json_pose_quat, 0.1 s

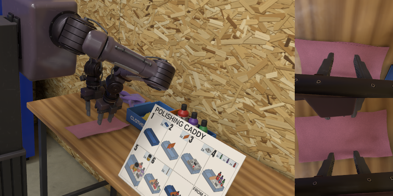R 339 21 58, 0 31 -95, 100 1 1, 42. L 339 116 58, 0 -7 -100, 100 0 0, 44. Base. Camera -494 -1306 846, 58 72 -39, 80 -60 8
{"right": {"position": [0.339, 0.021, 0.058], "rotation": [0.108, -0.696, -0.701, -0.111], "gripper": 0.042}, "left": {"position": [0.339, 0.116, 0.058], "rotation": [0.025, 0.708, 0.706, -0.025], "gripper": 0.044}, "base": [0.000, 0.000, 0.000]}

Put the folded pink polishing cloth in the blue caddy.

{"right": {"position": [0.339, 0.021, 0.053]}, "left": {"position": [0.337, 0.117, 0.053], "rotation": [0.025, 0.705, 0.709, -0.025]}}
